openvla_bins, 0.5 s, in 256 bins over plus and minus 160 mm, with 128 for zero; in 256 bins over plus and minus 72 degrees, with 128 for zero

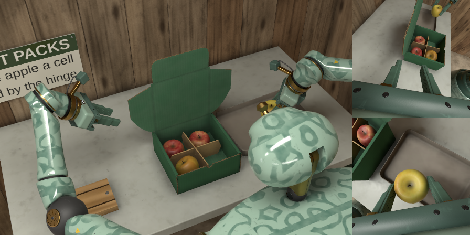R 299 -27 1385, -38 54 75, 36 -67 65, 67. L -180 -2 1233, 70 18 70, 50 58 -65, 40. Base. Camera 1070, -4 -73 -69

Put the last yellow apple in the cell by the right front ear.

56 154 90 123 140 115 141 128 128 128 128 128 128 93 128 128 128
